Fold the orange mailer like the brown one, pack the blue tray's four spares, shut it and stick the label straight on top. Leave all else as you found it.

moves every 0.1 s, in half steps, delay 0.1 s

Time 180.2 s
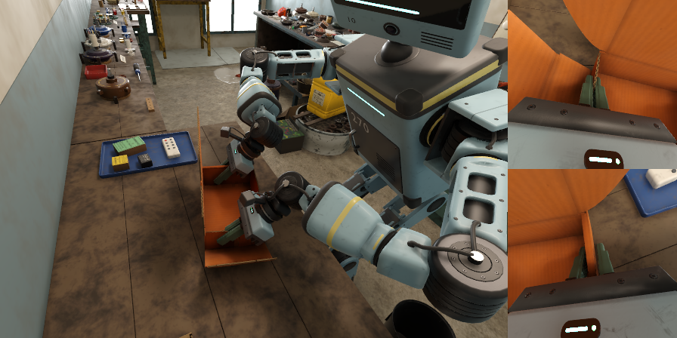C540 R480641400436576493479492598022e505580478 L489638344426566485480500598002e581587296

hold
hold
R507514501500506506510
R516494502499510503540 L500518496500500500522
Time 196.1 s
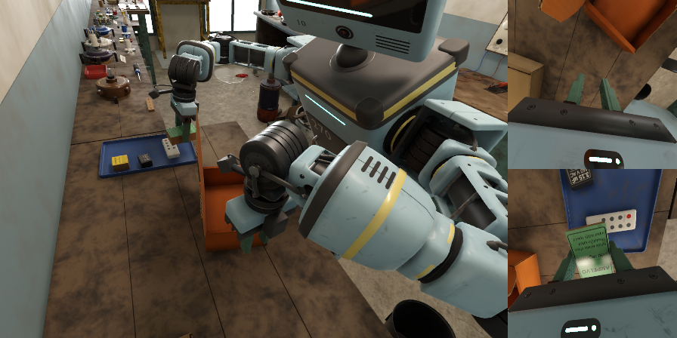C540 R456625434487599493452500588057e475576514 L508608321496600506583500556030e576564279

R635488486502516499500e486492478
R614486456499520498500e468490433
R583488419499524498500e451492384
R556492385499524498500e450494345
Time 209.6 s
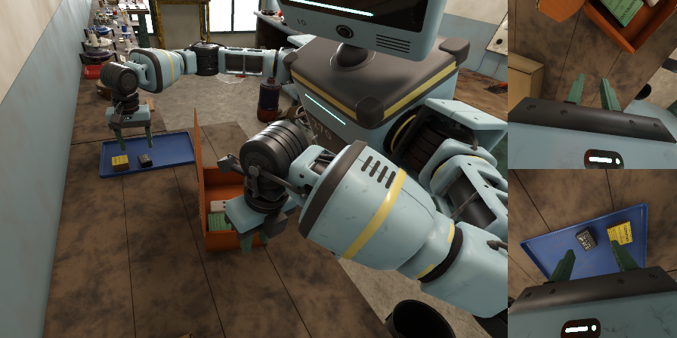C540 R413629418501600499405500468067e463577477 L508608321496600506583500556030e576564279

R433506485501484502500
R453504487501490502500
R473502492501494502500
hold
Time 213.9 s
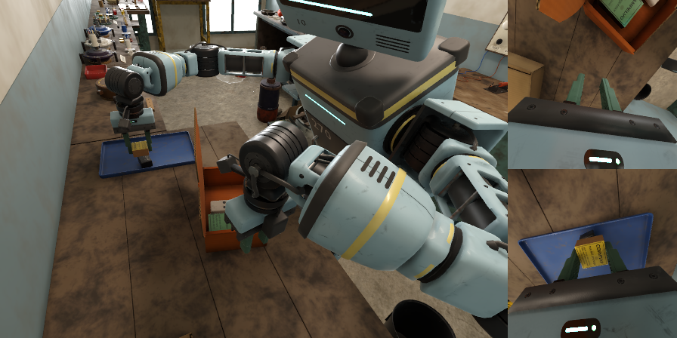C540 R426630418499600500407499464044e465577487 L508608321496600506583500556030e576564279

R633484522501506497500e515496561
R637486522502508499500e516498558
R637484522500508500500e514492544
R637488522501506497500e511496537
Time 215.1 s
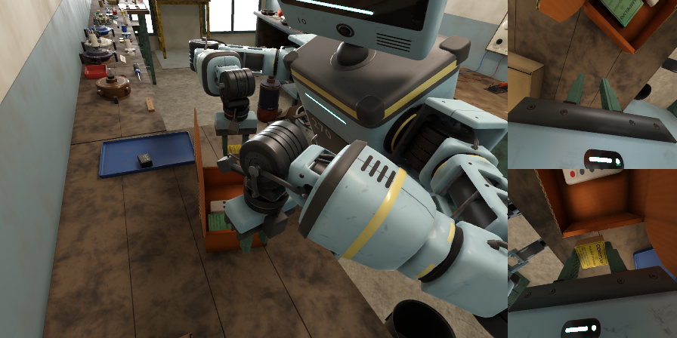C540 R495622404499600500402499481044e463573474 L508608321496600506583500556030e576564279

R509550433499504498500
R502576469
R500592489498500501500
R499580498
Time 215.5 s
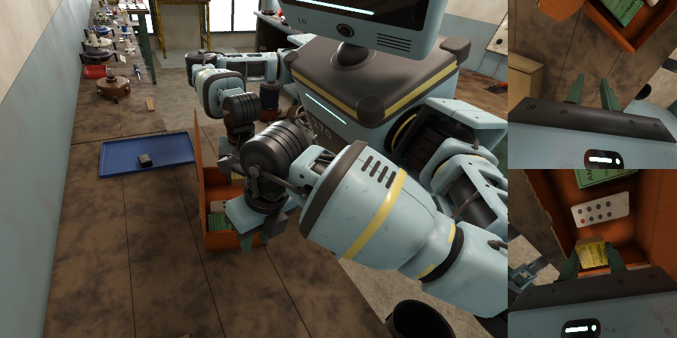C540 R498634388500600501401500484044e465582458 L508608321496600506583500556030e576564279

R498550501e502522504
R499524503
R500510500
R500506500
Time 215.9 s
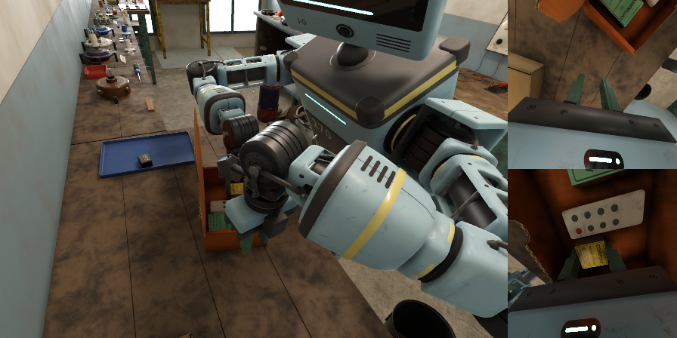C540 R498644388499600500401499484044e465585458 L508608321496600506583500556030e576564279

R500504500500500500510
hold
hold
hold
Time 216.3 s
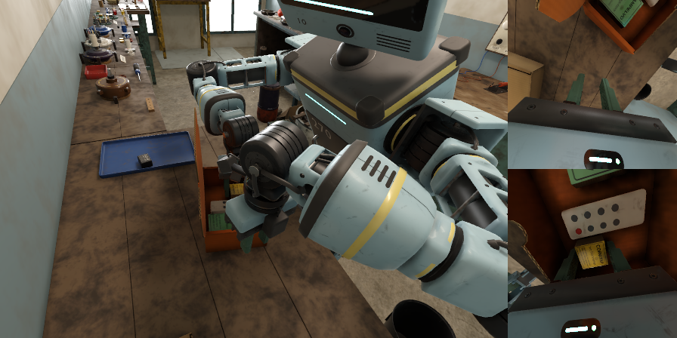C540 R498644388499600500401499484054e465586458 L508608321496600506583500556030e576564279

hold
hold
R500444500
R500392504
R497388525497496499500
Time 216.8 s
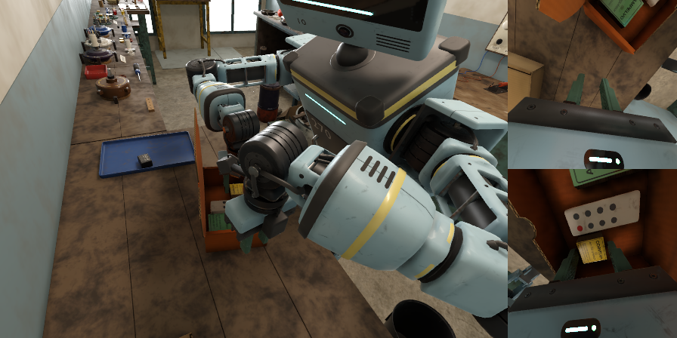C540 R498636388499600500401499484054e465584458 L508608321496600506583500556030e576564279

R493422555497488499500
R483460589497482497500e491478603
R475488615494478496500e501496641
R459502624492476497500e516508662
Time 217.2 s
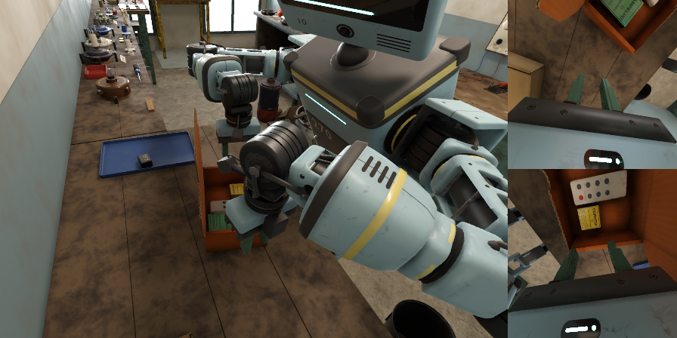C540 R495622402501600497403500475054e463575470 L508608321496600506583500556030e576564279

R446504618494478496500e533510660
R429506593497482497500e538508632
R411508561497484497500e534506592
R390512522497486499500
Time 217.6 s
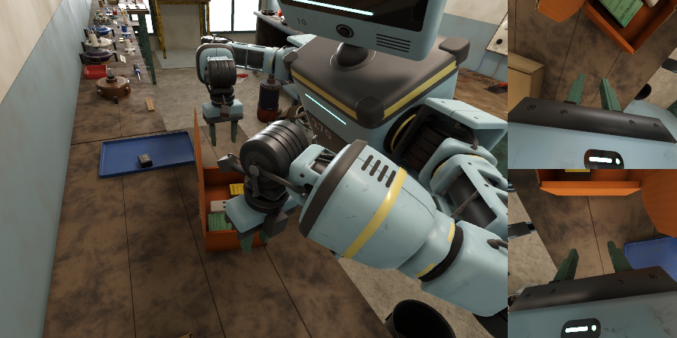C540 R479624426504600492409501459054e471577507 L508608321496600506583500556030e576564279

R373514493497490499500
R370518479497492499500
R366518476498492501500e483506459
R365518474496490502500e480502448
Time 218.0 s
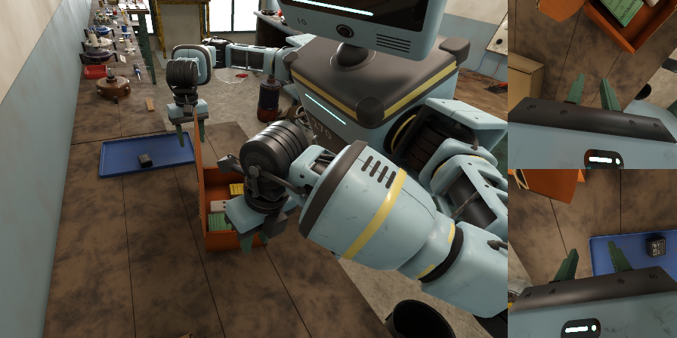C540 R452627424506599491412501453054e469579503 L508608321496600506583500556030e576564279

R367516473496490502500e478500438
R374516475498492501500
R387514478498494501500
R424508484498496501500
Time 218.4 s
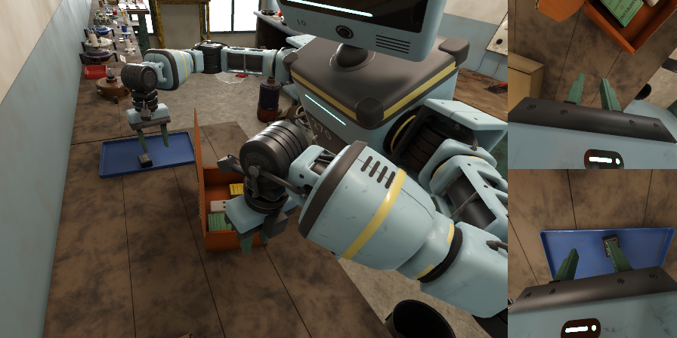C540 R425630419508599489415501447054e465580489 L508608321496600506583500556030e576564279

R463504490499498503500
R487502495
hold
hold
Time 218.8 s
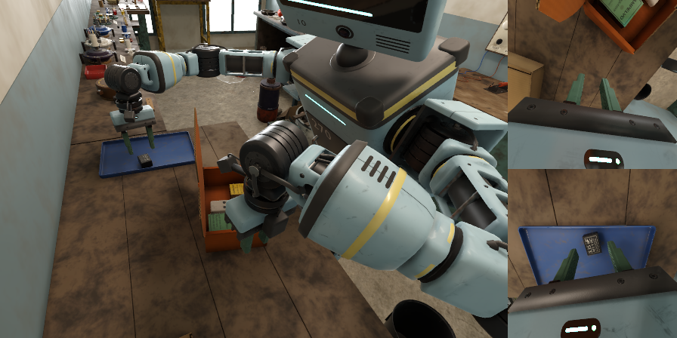C540 R420631418507599488416500446054e464580485 L508608321496600506583500556030e576564279

hold
R499502498500530500500
R498502496500560500500
R499504498500572500500
R497504499500574500500e504498514
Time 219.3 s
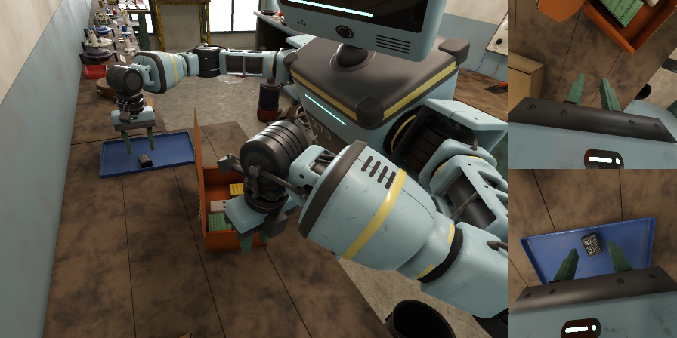C540 R420632418503599487404500472054e465581487 L508608321496600506583500556030e576564279

R497504499500574500500
R497504497500574500500
R497506499500574500500
R497504499498574501500e500498506
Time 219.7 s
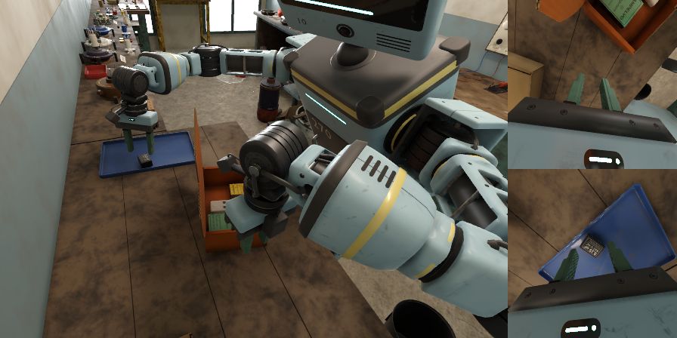C540 R420633418496599487403499526054e465581488 L508608321496600506583500556030e576564279

R498504501498574501500
R498504501499572498500
R498504501499572498500
R500506500500572500500
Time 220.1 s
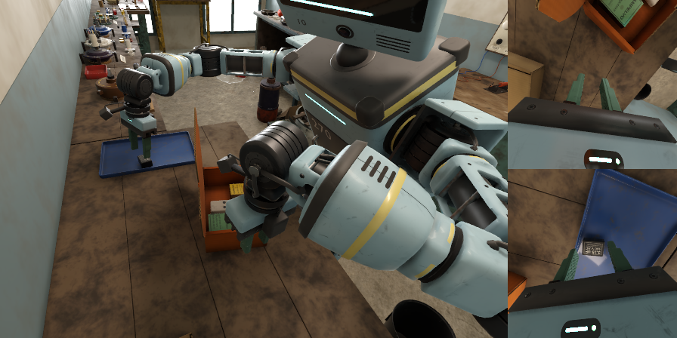C540 R419633418490599490426499567054e465581489 L508608321496600506583500556030e576564279

R500504500500570500500e499496492
R499504503500568500500
R499504503500566500500
R501506502500564500500
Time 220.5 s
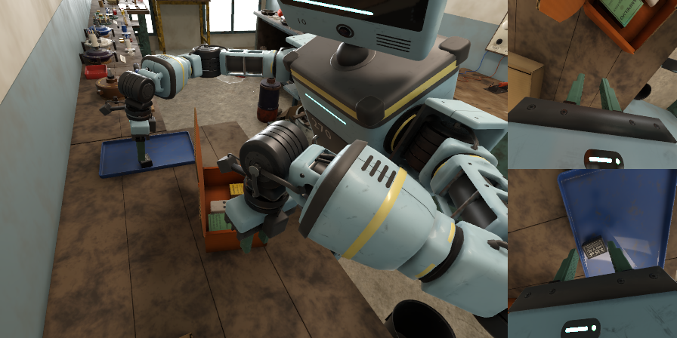C540 R419634418486599496469500595054e465581487 L508608321496600506583500556030e576564279

R500504500500560500500
R500504500500558500500
R499504503500556500500e497496488
R501506502500552500500
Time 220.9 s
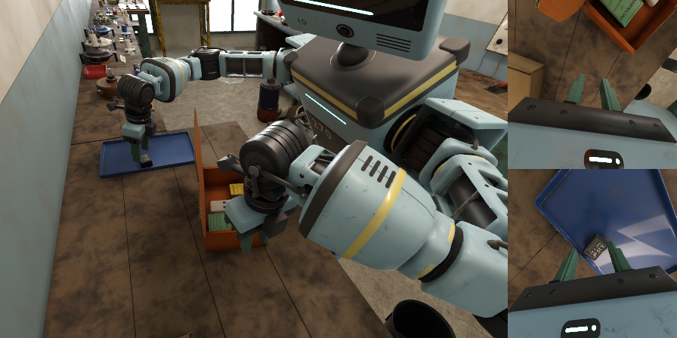C540 R419635418486599503520500598054e464582484 L508608321496600506583500556030e576564279

R500504500500548500500
R500506500498550501500
R501524502500572500500
R503542501500590500500
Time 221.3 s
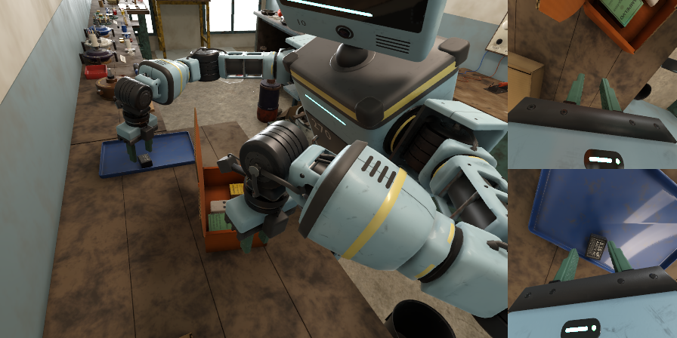C540 R419636418487599507550500586054e464582482 L508608321496600506583500556030e576564279

R503540501500566500500
R500524500500526500497
R500510500
R500504500500498500497
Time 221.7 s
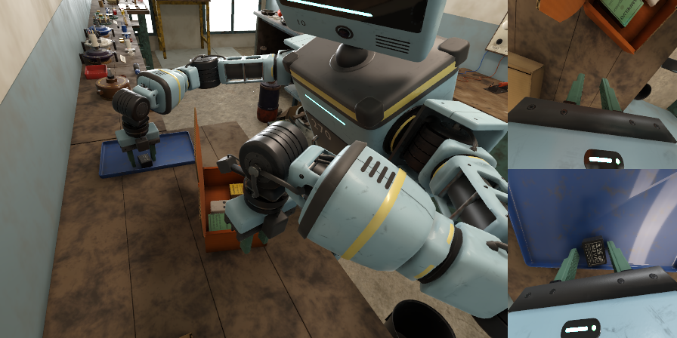C540 R419644419492599512583500556051e464587478 L508608321496600506583500556030e576564279

hold
R500500500500500500497
hold
R500500500500500500497
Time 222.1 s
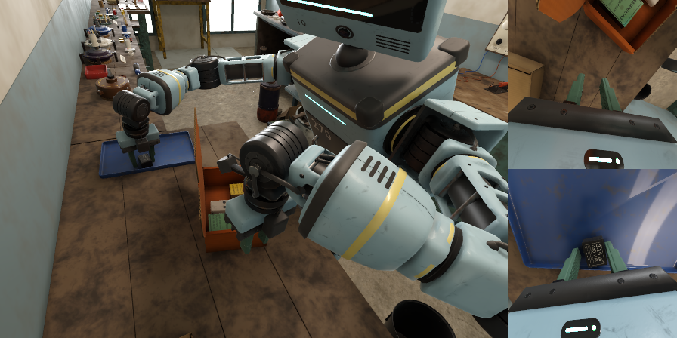C540 R419644419492599512582500557045e464587478 L508608321496600506583500556030e576564279

hold
R500500500500500500497
hold
R500500500500500500497
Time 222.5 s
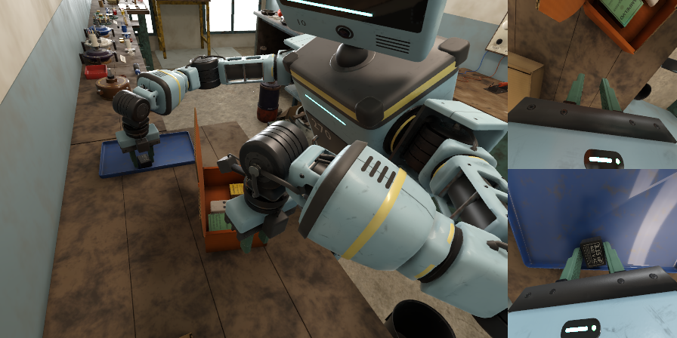C540 R419644419492599512582500557039e464587478 L508608321496600506583500556030e576564279

hold
R500500500500500500497
hold
R500500500500500500497
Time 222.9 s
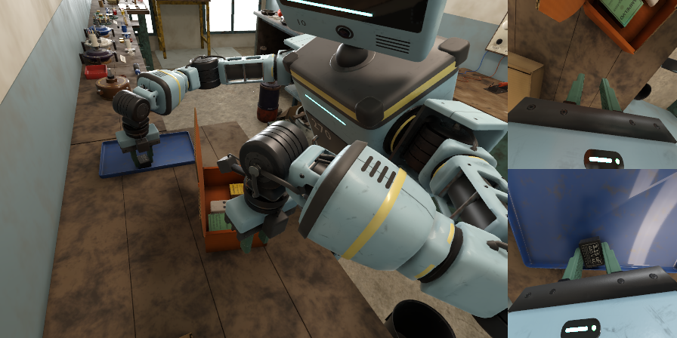C540 R419644419492599512582500557034e464587478 L508608321496600506583500556030e576564279

hold
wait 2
R520460502500494500500e500476520
R546426507500488500500e500462537
R582430513501478502500e505468559
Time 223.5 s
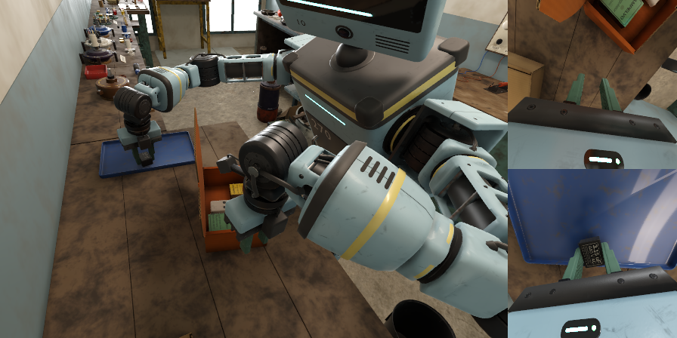C540 R424636419491599511580500560033e464583481 L508608321496600506583500556030e576564279

R612462518500468500500
R626476521501464497500
R630476521501462497500
R632478520500462500500
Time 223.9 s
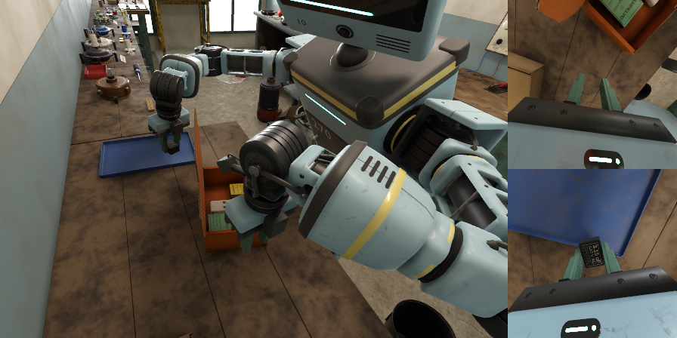C540 R449629423488599509562500578033e467581494 L508608321496600506583500556030e576564279

R632476520500464500500e510490533
R629476517501464497500e504486516
R625478508501460497500e498488496
R602484468502452499500e484480452
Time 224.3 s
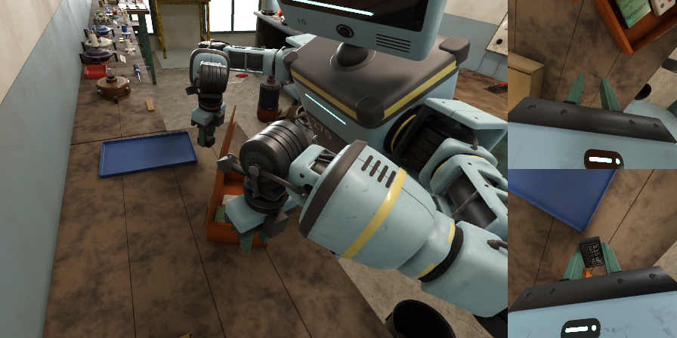C540 R476624426486599505539501592033e468579498 L508608321496600506583500556030e576564279

R574488423502448499500e475470404
R546492392502446499500e476476382
R522494378502450499500e484488381
R497498373500458500500e496496382
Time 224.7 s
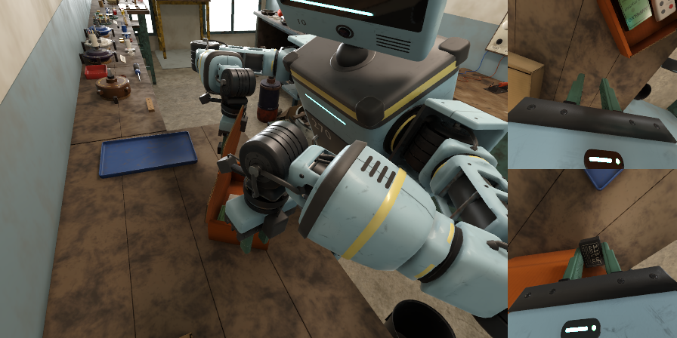C540 R487622409485599501505500600033e464575482 L508608321496600506583500556030e576564279

R478508381499468498500e503502403
R478534416500480500500
R485560454500490500500
R492584482
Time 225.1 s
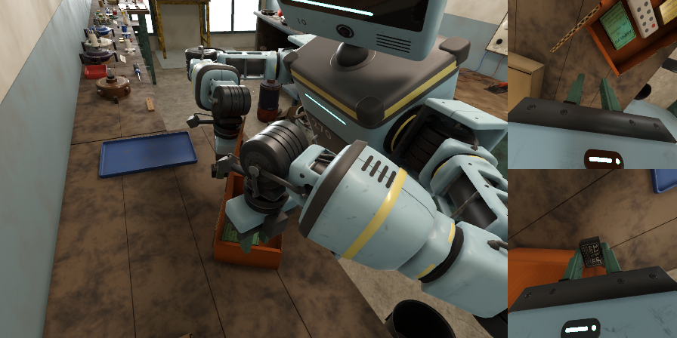C540 R484627388486599498485500599033e464576462 L508608321496600506583500556030e576564279

R496590495
R496586506
R493586509
R490496496497500503500
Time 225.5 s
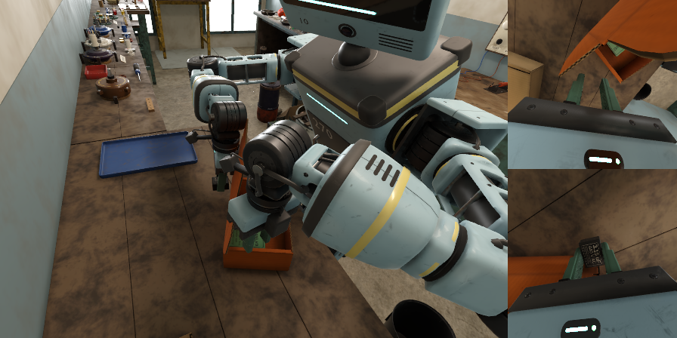C540 R484634385490599497484502599033e465583460 L509608321496600506583500556030e576564279

hold
R495494498
hold
hold
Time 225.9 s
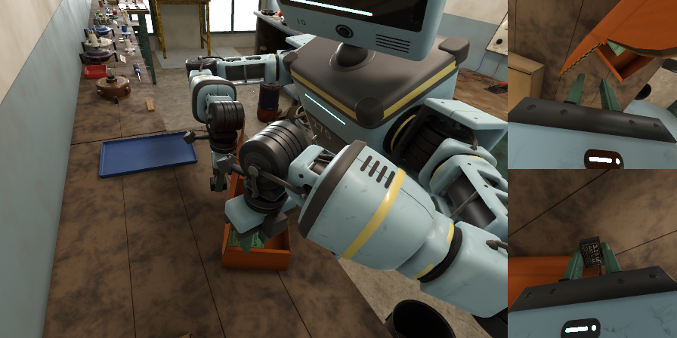C540 R484634385490599496484503599033e465582461 L508608321496600506583500556030e576564279

R499496503 L500500500500498500504
R497482512 L506502504501486502500
R496468526 L514504507503472503500
R493468540 L518504507504464505500
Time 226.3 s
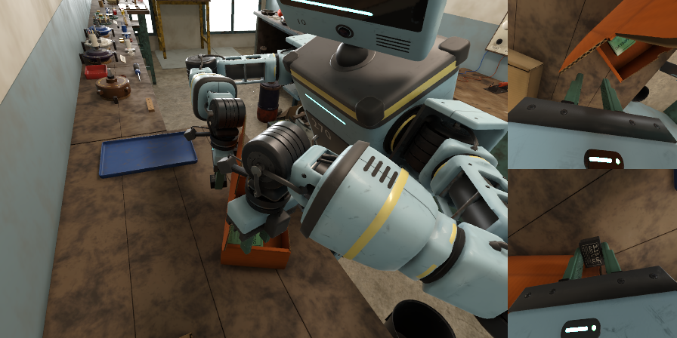C540 R483631387489599496484503599033e464582462 L509609322494600506578501562034e577564278

R493476551 L518504507504464505500
R491480562 L516506508504464505500
R494484568500500500500e500486572 L514506507503466503500
R495490576 L512506508503468503500
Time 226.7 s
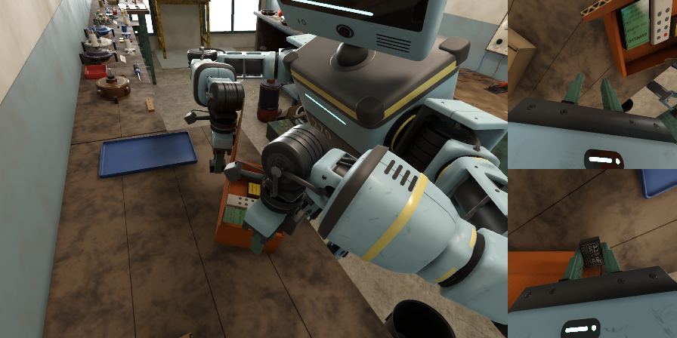C540 R482626399488599495484503599033e464579472 L513610323489599507559501581034e581565277

R494494585 L512510508503468503500
R490496595 L507518512503464503500
R483496603 L503528516503460503500e501504497
R470496604 L497536519502460504500e492504501
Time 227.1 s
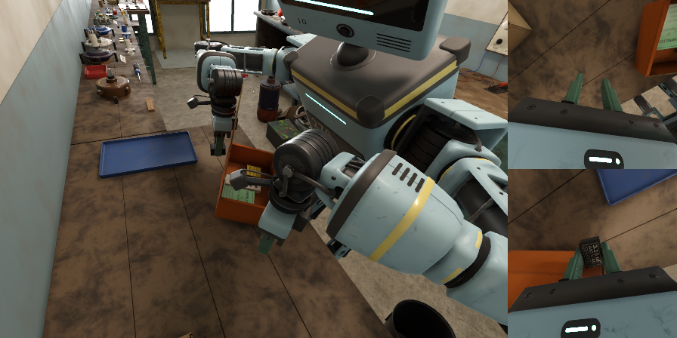C540 R479625421488599495484503599033e468578498 L515614326485599505533500595034e584566276

R462496601 L493540518501464502500
R454498597 L491542519501464502500
R450496588e557488593 L490540517501466502500
R467498555 L496526510500480500500
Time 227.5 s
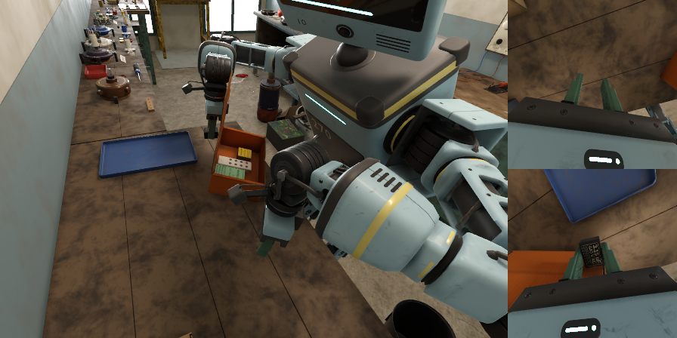C540 R469625442488599495484503599033e479577521 L513622330483598501506500600034e579569277

L500508504500494500500
hold
hold
R500500500 L500500500500500500500
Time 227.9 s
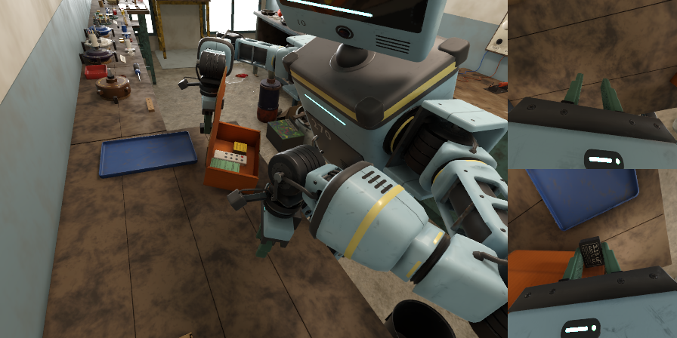C540 R468625444488599496484502599033e481576523 L513623330483598501503500600034e579569277

hold
R501506491499498498500 L500500504500496500500
R500518478 L498500512500492500500
R499526466502496499500 L497500519500488500500
R498526455502492499500 L498500520500488500500
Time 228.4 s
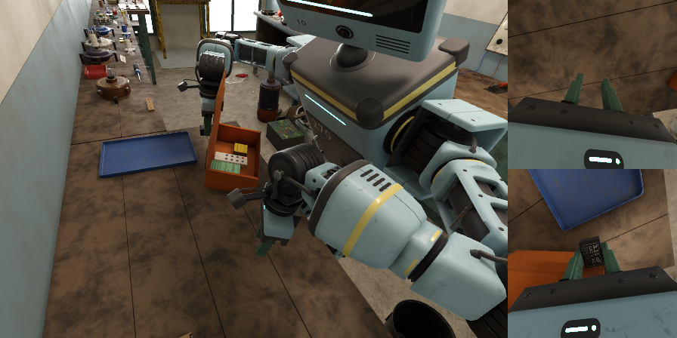C540 R468627442489599495483503599033e479577521 L512623332482598500500500600034e577569278

R496518443500490500500 L498500520500488500500
R493510431500486500500 L497500519500488500500
R491504421500484500500 L497500519500486500500
R489504418500484500500 L498500520500486500500e478490509
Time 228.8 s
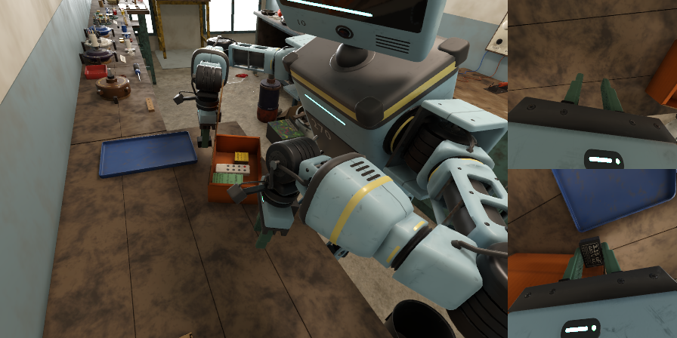C540 R467631428490599494474503597033e471581506 L512623337483598498490500599034e572569280

R489502418500484500500 L498498520500488500500
R490502420502484499500 L498498520500488500500
R492502419502484499500 L498500520500488500500
R489502418500484500500e484498422 L498500520500488500500
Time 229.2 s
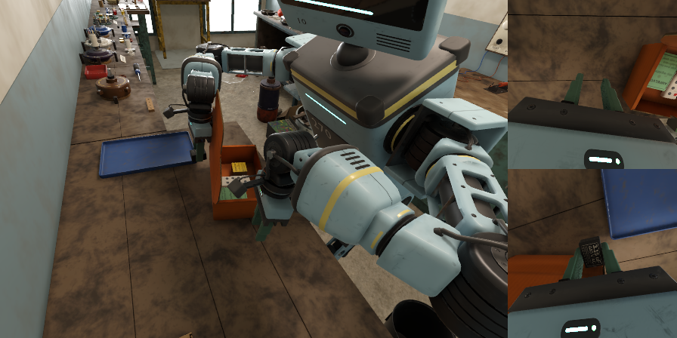C540 R464632410492599494463503593033e465582488 L511623341483598496480500598034e567567282

R491500421498484501500e489494422 L498500520500488500500
R489500429500486500500 L500500520500486500500
R490500435500488500500 L498498520501486502500
R489500444500490500500 L498498520503488501500
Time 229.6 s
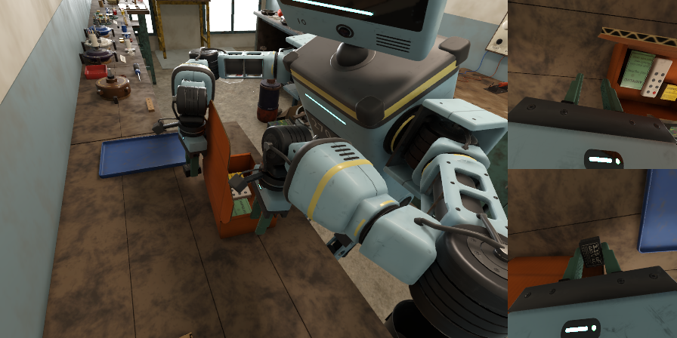C540 R462632394494600493452503588033e464581473 L511623345483598494470501595034e562567284

R493498462499494503500 L498500516502492499500
R497498484499498503500 L499500509500496500500
L501500502
hold
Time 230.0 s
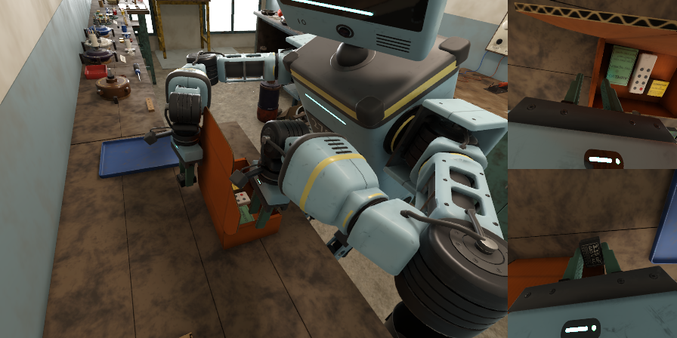C540 R461632387493599493448503586033e464581468 L510623348484598494465500594034e560566285

hold
L509450507501530508508
L517400515503562516500e547458482
L519378518502576521500e555452481
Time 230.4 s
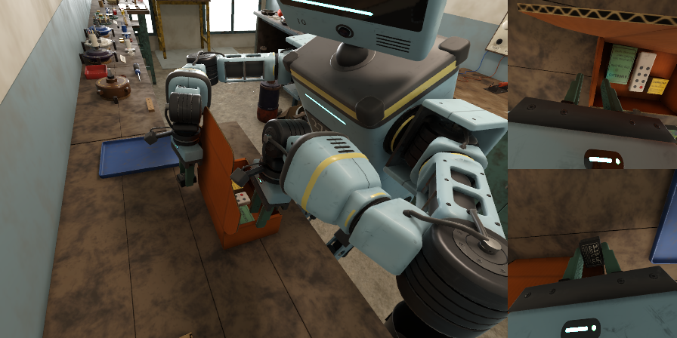C540 R461632387493599492449503586033e464581469 L511619348481598496473499596036e562565284

L513382521503578523500e552464485
L500390526503576523500
L490398533504574520500
L482404536504574520500
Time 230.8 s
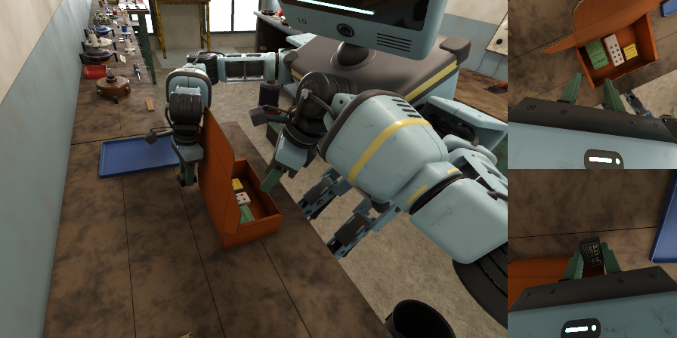C540 R461632387493599492449503586033e464581469 L514594353467593513529497596042e572557281

L476406536502576521500
L455418536502576521500e460492519
L429434538502574521500
L404468536503558516500
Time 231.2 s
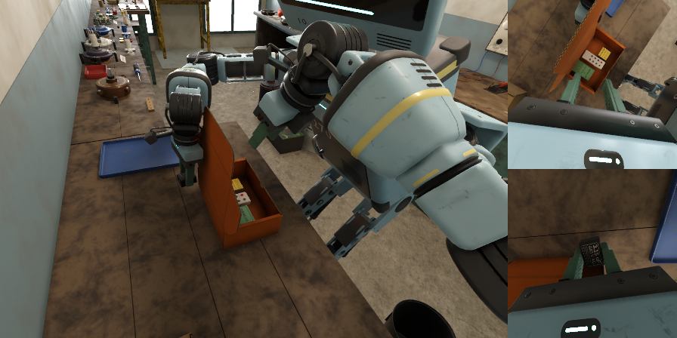C540 R461632387493599492449503586033e464581469 L508574360467588534575503566042e567555284

L396502531501538513500
L425528527500518506500
L463542526
L482550525499500503500e487516505
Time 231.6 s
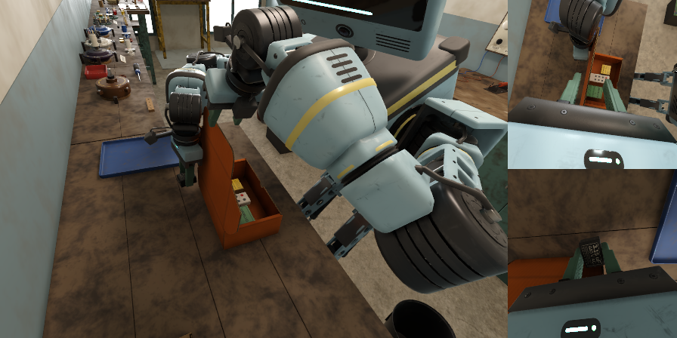C540 R461632387493599492449503586033e464581469 L488573368472585546592509539042e551559292

L486548523
L487540521
L491528515500500500460
L496514506500500500460
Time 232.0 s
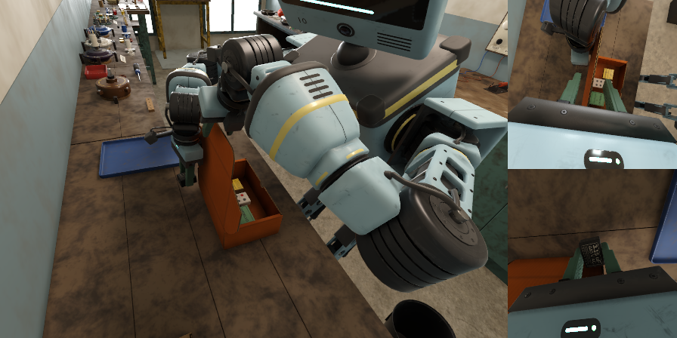C540 R461632387493599492449503586033e464581469 L485582373471584545592510539041e548562293

L501506502500500500465
L500500500
hold
hold
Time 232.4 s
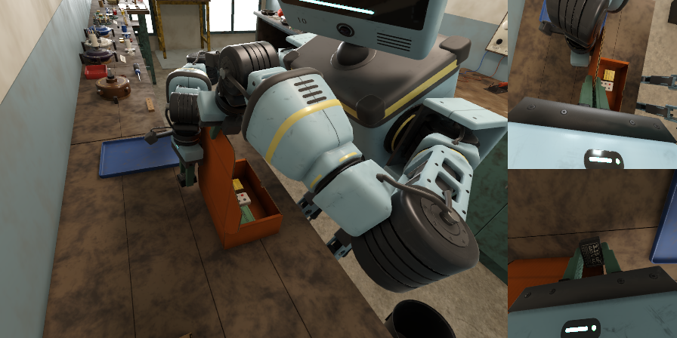C540 R461632387493599492449503586033e464581469 L485583373471584545591510539002e548562294

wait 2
R500492500
R499486503 L500502500
R499480503
R500476504 L502508499
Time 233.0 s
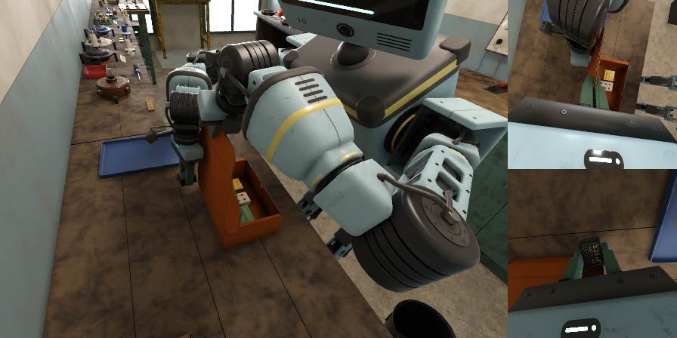C540 R461631388492599492449503586033e464580469 L485583374470584546591511539002e549563293

R500472504 L502512499
R498470505
R499476503
hold
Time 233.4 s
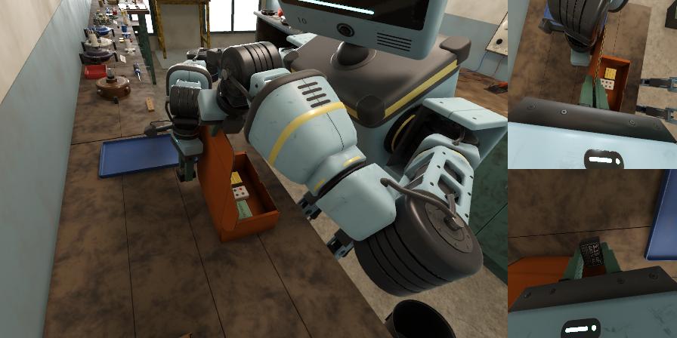C540 R460628389491599492449503586033e464579470 L485582374469582548591511539002e549563293

hold
R505488491495498493500 L502522499
R511484480487498490500 L502526499
R515482470479498485500 L500530500
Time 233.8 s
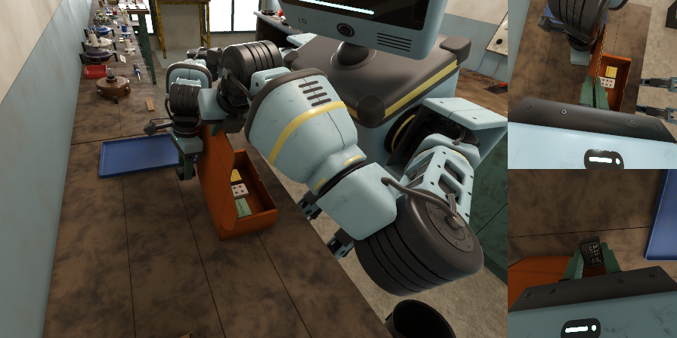C540 R461627387492599488448506585033e464580471 L485581373469582548591512539002e549563293

R519478464473498481500 L500532500
R520474461470496480500 L500534500
R520470459470496480500e501516513
R520468461467496479500e502516514 L499534498
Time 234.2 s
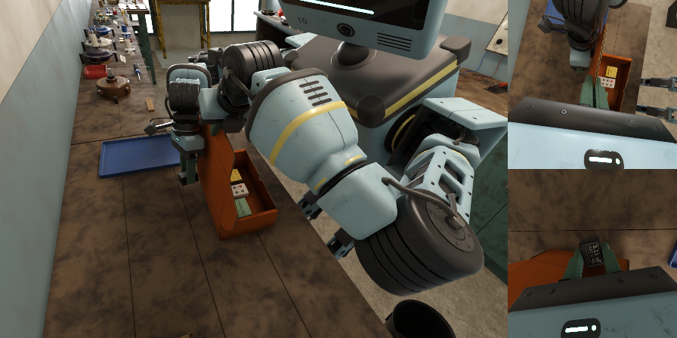C540 R465625379502594466447530579033e464585474 L485581374469582548591512539002e549563293

R518466466472496479500
R510474483485498485500
R503480497
R500486504504500494500
